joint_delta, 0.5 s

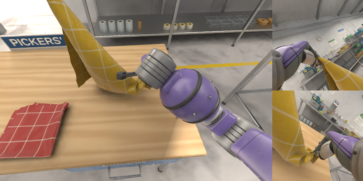R joints 62 21 -45 122 0 -103 55, 514 -76 931, 20 -4 -98, 97 -16 20, 0, tips 13 41 123, 22 47 125, 4 50 127, -13 47 122. L joints 62 59 -13 121 70 -30 8, 556 180 1205, 68 -49 -54, -44 32 -84, 0, tips 14 -44 125, 22 -51 126, 4 -47 125, -13 -47 122. Torso joints 421. Base. Head -5 52. Camera 165 -7 1295, 61 -5 -79, -9 -100 0

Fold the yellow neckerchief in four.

R500499500499500499500501t507536479i497478487m501485491r500500500 L500500500500499500501501t507457476i496527486m501512493r500500500 B500500500 E499500
